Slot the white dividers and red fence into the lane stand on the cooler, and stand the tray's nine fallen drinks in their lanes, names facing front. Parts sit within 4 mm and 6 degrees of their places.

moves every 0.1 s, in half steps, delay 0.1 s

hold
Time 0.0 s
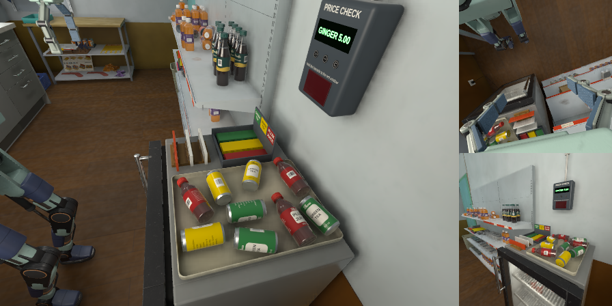C539 R373552438500600499484500599138e303467387

B503498501
B509493502
B514489502
B512491502
hold
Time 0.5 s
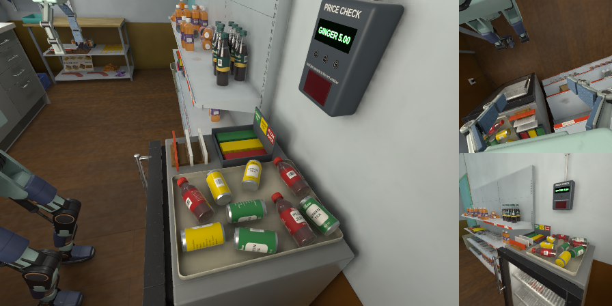C539 R378552435500600500483500599138e308467384

hold
B500500500
B502499500
B503498500
B503497500
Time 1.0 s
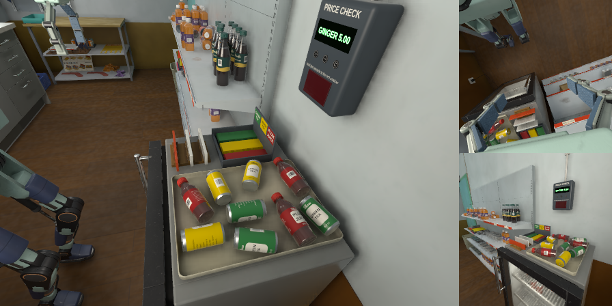C539 R378552435500600500483500599138e309467384

B504496501
B505496501
B506496501
B506496501
B506495501
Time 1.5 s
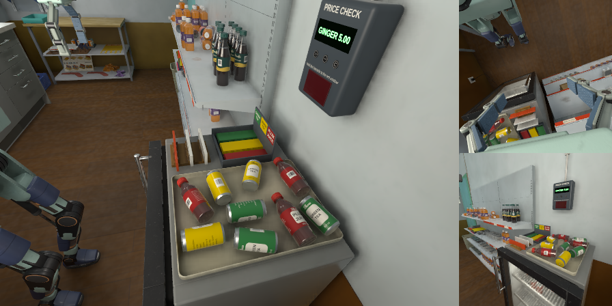C539 R381552434500600499483500598138e312467382

B507495501
B508494502
B508494502
B508494501
B508494501
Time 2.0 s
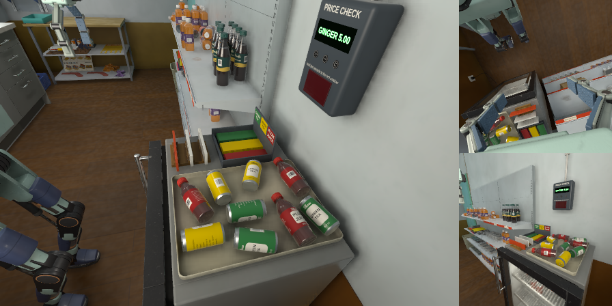C539 R385552432500600500482500598138e317467380

B508494502
B508494502
B509494501
B509493501
B508493501
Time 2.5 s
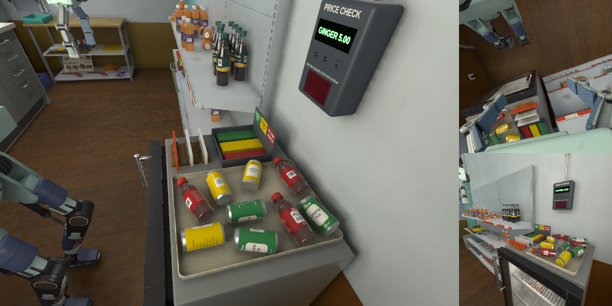C539 R390552430500600499482500598138e322467377

B508494502
B508494502
B508494501
B507495501
B507495501
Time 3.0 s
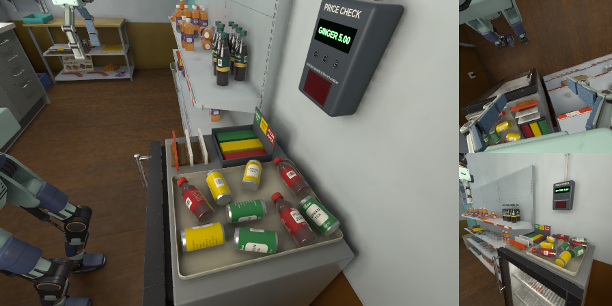C539 R395552428500600500481500598138e327467375

B506495501
B506496501
B505496501
B505496501
B504497501
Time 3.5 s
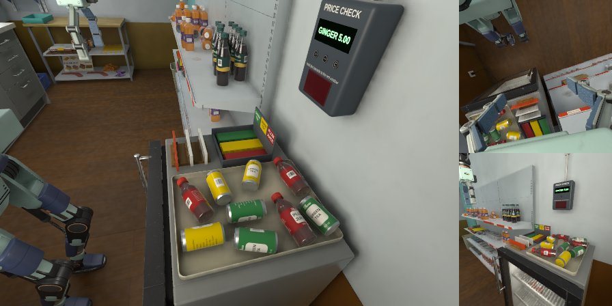C539 R398552427500600499481500598138e330467373

B503498501
B503498501
hold
B501499500
hold
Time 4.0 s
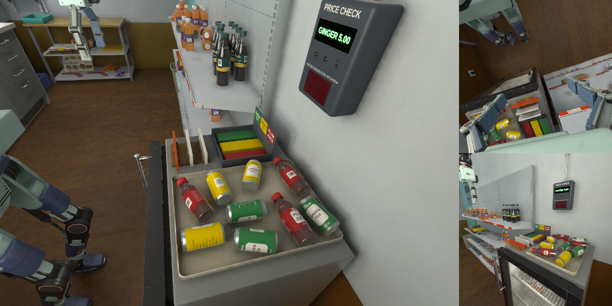C539 R399552426500600500481500598138e332467373

hold
hold
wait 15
R510488498500506500460
R524478495500514500460
R546492490500524500460
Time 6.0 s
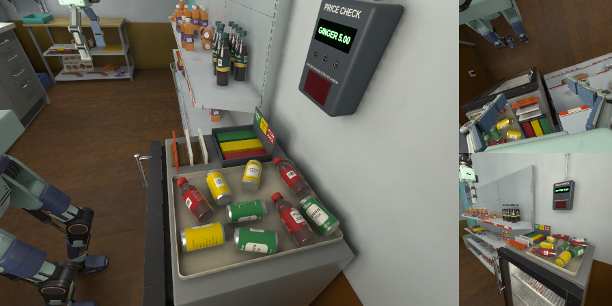C539 R401550426500600499484500599136e333467373

R569516487500534500460
R585536483500544500460
R593548484500550500460
R595556482500552498460
R595560482502550498460
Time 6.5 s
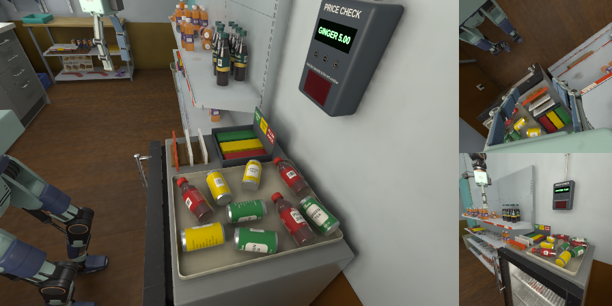C539 R422558422499600499522501597070e348472382

R591560481502548498463
R593562482500548498500
R591566483500548498500
R589568483500548498500
R589570483500548498500
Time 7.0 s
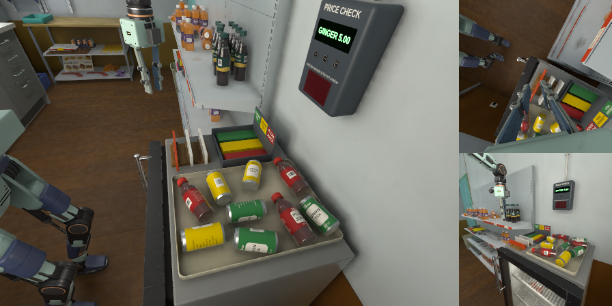C539 R447575417499600499564501577026e369485391

R589570485502546498500
R587572483502546496500
R583576483502546496500
R575574487500540498500
R566570489500534498500
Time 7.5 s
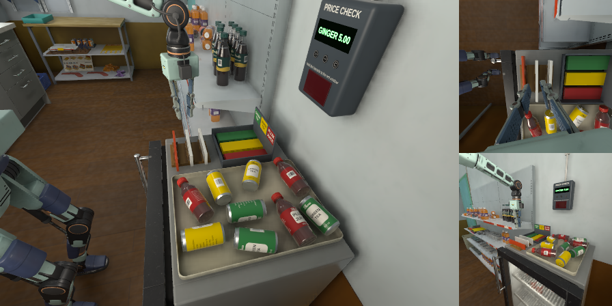C539 R470595412499600500591501542026e389506394

R550560492502526498500
R532544493502516498500
R516530497500510498500
R506520500
R502510502
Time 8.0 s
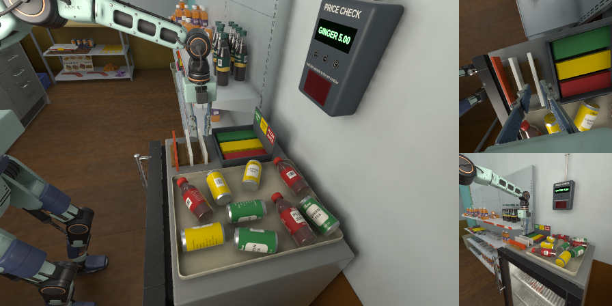C539 R480609410499600500597501525026e397518394

R500506502
R500504500
hold
hold
hold
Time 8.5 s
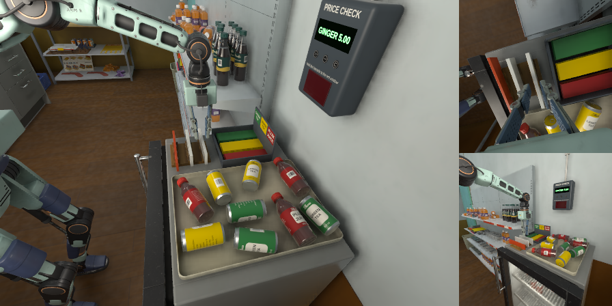C539 R480610410500600500597500525026e397519394

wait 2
R498500500 B501500500
R494500502 B502499500
R494500502 B503498501
R492500500 B504498501
R490500500 B505498501
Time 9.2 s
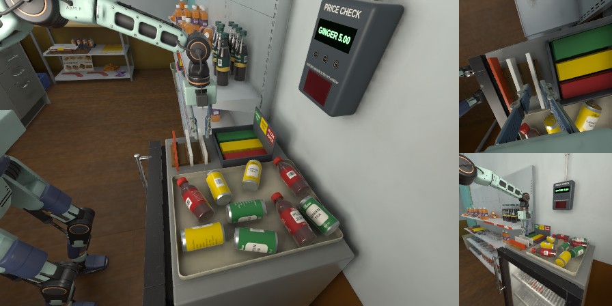C539 R480610410500600500597500525026e397517394

R488500502 B506497501
R486500501 B507497501
R484500499 B508496501
R482500501500502500500 B509496501
R480500501 B510496502
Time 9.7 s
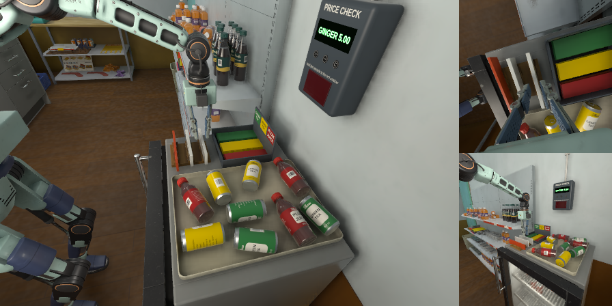C539 R480610410500600500597500525026e398512395

R478498501 B511495502
R478500503 B511495502
R476500501 B512495502
R474500503 B512494502
R474500503 B513493502
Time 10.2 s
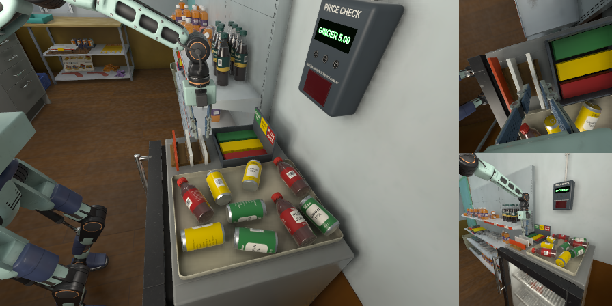C539 R480610410500600500597500526026e400506395

R474500499500502500500 B513494502
R472500501 B514494502
R470500505 B515494502
R470500503 B515493502
R470500501 B515493503
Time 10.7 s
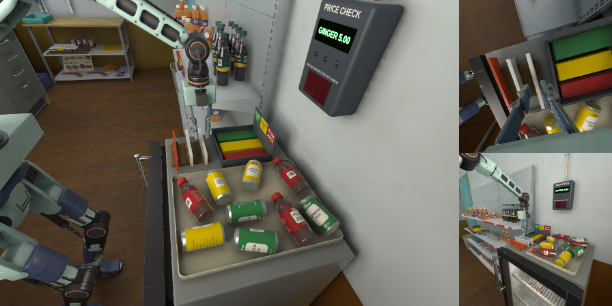C539 R480610410501600500597499525026e403500394

R468500503500502500500 B515493503
R468500503 B515493502
R470500501 B515493502
R470500501 B515493503
R470500503500502502500 B515493503
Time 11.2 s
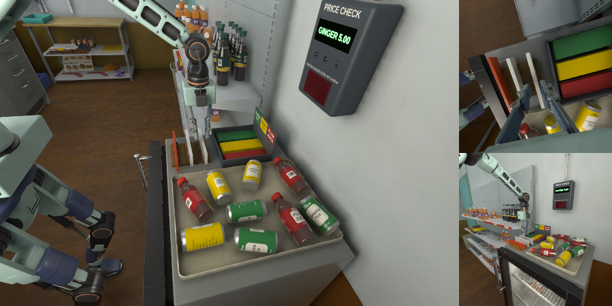C539 R480610410501600500597499526026e406495393

R470500503 B515493502
R470498503 B515493502
R470500503 B515493502
R472500501 B514494502
R474500501500502500500 B513494502
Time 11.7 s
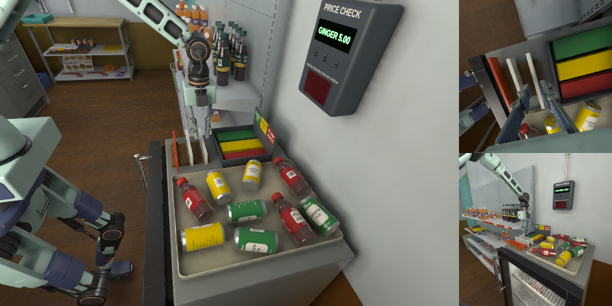C539 R480610410500600500597500526026e409490392

R472500503 B513494502
R474500501 B513494502
R478500499 B512495502
R478500501 B511495502
R480500503 B510495502
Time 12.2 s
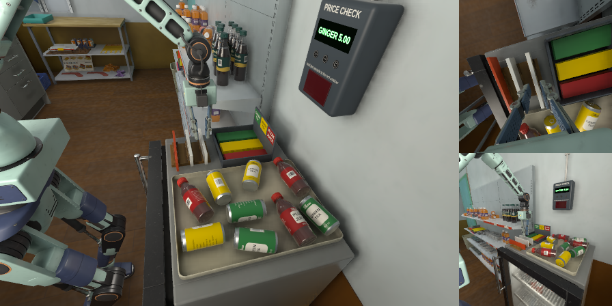C539 R480610410501600500597499525026e412487390

R480500501 B509495502
R484500499500502500500 B509496501
R484500501 B508497501
R486500501 B507497501
R488500502 B506497501
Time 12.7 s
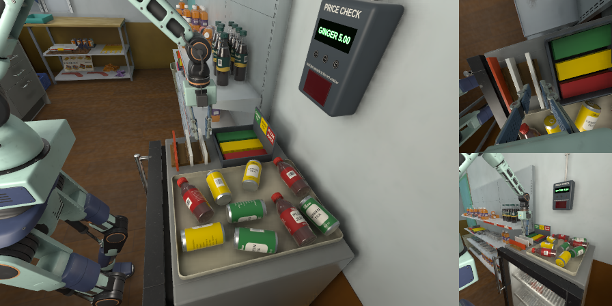C539 R480610410501600500597499525026e414485389

R490500500 B505498501
R492500500 B504499501
B503499501
R498500500
R498500500
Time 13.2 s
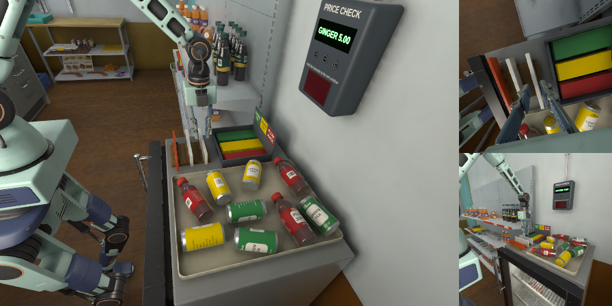C539 R480610410501600500597499526026e415484389

hold
hold
hold
R500522502
R502542504
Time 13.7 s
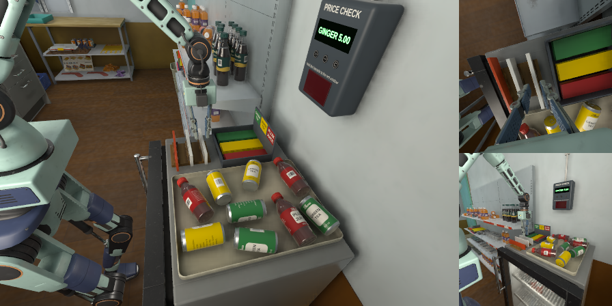C539 R480611410501600500597499526026e416485389

R502542502498502502500
R500530500
R498518500
R500510500500498498481
hold
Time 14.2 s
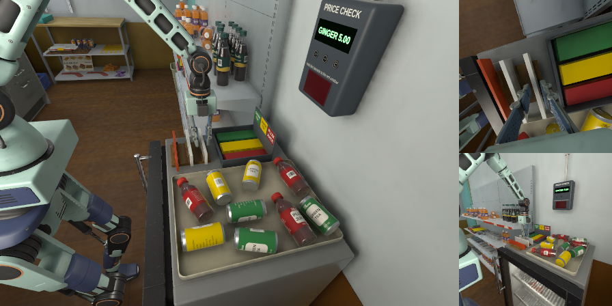C539 R480619410500600499597500525024e419489392

R498502500500500500500
hold
R500500500
hold
R500496500
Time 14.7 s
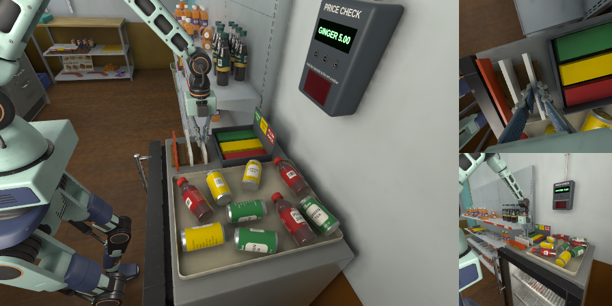C539 R480619410500600499597500525009e419489392

R500474500
R502450500500498500500
R514448501500484500500
R530462501500464500500
R548478502500444500500
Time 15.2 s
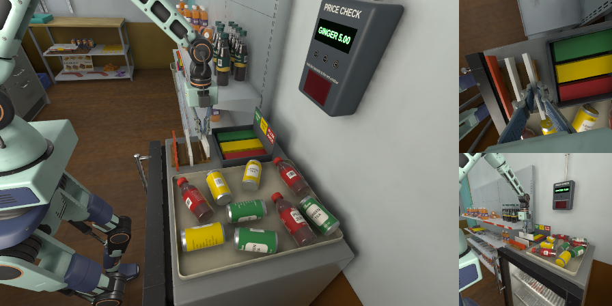C539 R483609410500600499592500538009e417486389

R560488502500428500500
R568496503500418500500
R570502503500414500500
R572506501500414500500
R572508501502416498500
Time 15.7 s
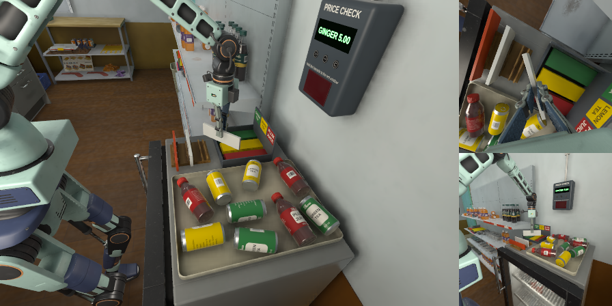C539 R502608411499600499540501592009e431494385

R568512503502420498500
R562516502500426498500
R550518502500440498500
R536518501500458498500
R522516503500476498500
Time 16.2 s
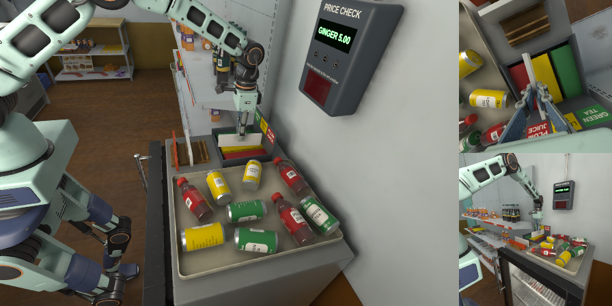C539 R517613412500600499479501598009e443506381

R512516502500490500500
R504512500
R502506500502500498500
R500502500
R500500500500500500500
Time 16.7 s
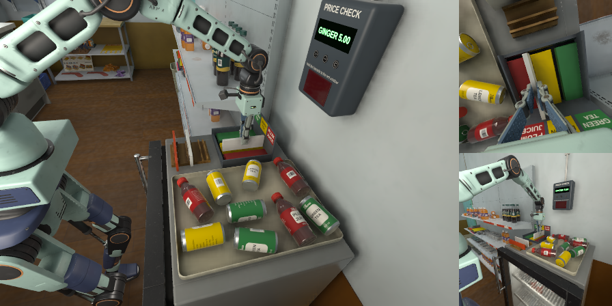C539 R519616412500600500475500597009e445508381

hold
hold
hold
R500502502
R504504502
R508506502498498500500
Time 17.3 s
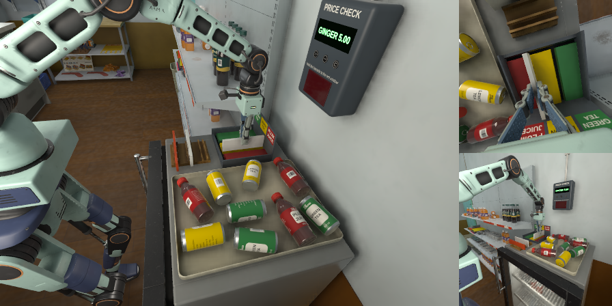C539 R519616412500600500475500597009e445509382

R508506502
R506508502
R502508500
R500510500
R500510500
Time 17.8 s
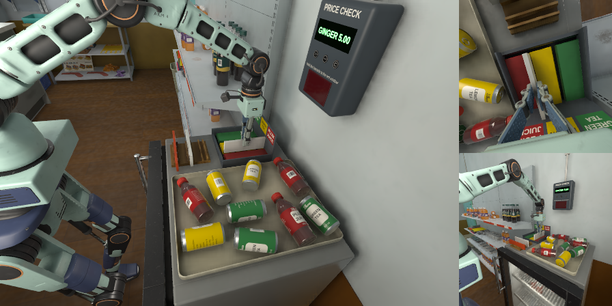C539 R520619413500600499474501596009e446512383

R500510500
R500510500
R500510500
R500510500
R500512500
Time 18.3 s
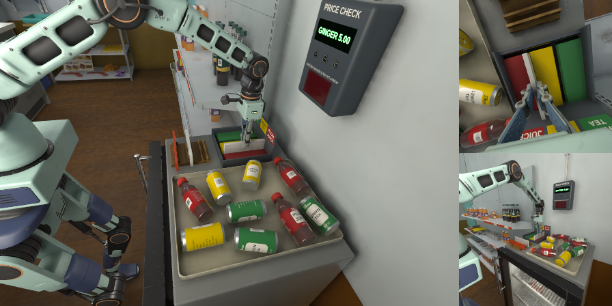C539 R520621412500600499474501596009e447513383

R500512500
R500512500
R500516500
R500520500
R502502500
